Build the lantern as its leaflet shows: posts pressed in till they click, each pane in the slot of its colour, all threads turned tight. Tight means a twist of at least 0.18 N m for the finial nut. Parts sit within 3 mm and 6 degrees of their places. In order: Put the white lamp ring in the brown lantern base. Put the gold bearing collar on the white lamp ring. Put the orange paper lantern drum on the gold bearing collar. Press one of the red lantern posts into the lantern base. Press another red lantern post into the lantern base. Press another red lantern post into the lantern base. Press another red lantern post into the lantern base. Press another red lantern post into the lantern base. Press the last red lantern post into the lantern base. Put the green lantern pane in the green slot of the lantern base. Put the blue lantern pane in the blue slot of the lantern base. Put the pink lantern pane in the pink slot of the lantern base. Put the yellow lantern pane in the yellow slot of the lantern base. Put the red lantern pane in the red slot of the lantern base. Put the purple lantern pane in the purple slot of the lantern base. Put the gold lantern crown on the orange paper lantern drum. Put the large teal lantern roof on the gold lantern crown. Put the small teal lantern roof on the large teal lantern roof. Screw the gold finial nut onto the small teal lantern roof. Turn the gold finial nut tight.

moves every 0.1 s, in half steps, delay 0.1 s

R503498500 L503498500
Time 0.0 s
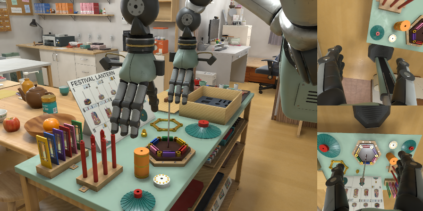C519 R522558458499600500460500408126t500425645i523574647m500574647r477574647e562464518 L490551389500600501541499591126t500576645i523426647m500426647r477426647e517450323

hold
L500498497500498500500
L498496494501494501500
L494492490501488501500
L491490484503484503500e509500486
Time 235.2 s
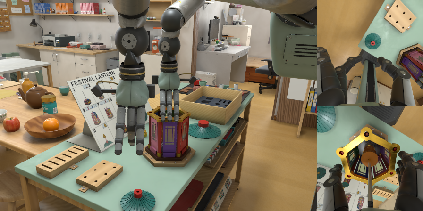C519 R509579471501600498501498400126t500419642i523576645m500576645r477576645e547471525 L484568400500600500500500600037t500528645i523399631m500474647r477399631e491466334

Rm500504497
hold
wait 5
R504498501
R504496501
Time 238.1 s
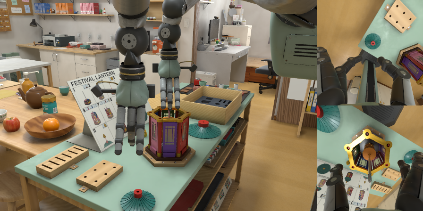C519 R509568471501600498501498400126t500422644i523599632m500576646r477597633e550465526 L484568400500600500500500600037t500528645i523399631m500474647r477399631e491466334

Rr500504497
R504496501r500502498
R503492500
R504484501t500503500m500496501
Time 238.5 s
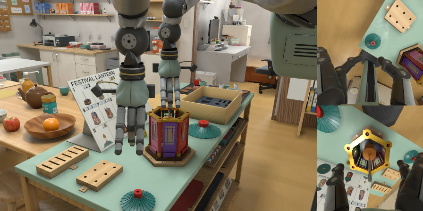C519 R509568471501600498501498400126t500424645i523602630m500574646r477602630e550465526 L484568400500600500500500600037t500528645i523399631m500474647r477399631e491466334

R507476504t500507500m500492501e507480501
R518476516500498500500t500510499m500489500
R537486537500496500500t500510499m500489499
R558502558500496500500t500509499m500490499
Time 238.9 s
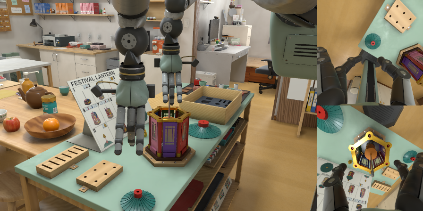C519 R511564474501600498503498400114t500433645i523602630m500565647r477602629e552461528 L484568400500600500500500600037t500528645i523399631m500474647r477399631e491465334

R572518572500494500500t500508500m500490500
R581530583500494500500t500507500m500490500e568514571
R584538592500494500500t500506500m500489500e578516569
R582544593t500507500m500488500e582522565
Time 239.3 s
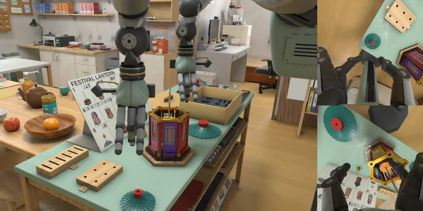C519 R526569491501600498507498400093t500442645i523602630m500552647r477602629e564463542 L485568400500600500500500600037t500528645i523399631m500474647r477399631e491465334

R578556595503500500500t500507500m500488500
R570566592503504500500t500508500m500495500e586558558
R564576589503506500500t500509500m500495500e586574552
R557578582500506500500t500509500e588578542
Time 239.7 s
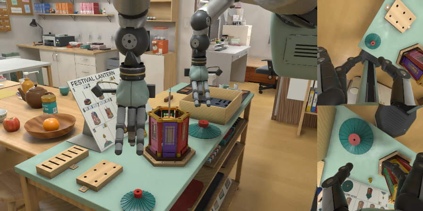C519 R541582512500600499506499400075t500449645i523602629m500541646r477602629e583471556 L485569400500600500500500600037t500528645i523399631m500474647r477399631e491466334

R547574572500506500500t500509499e574566528
R538568555503506500500t500499500m500496500e554560517 Le499500504
R521556532t500502500i500498502m500489499r500497503e527544507
R511540514501502501500i500500499m500499500r500501500e508530500
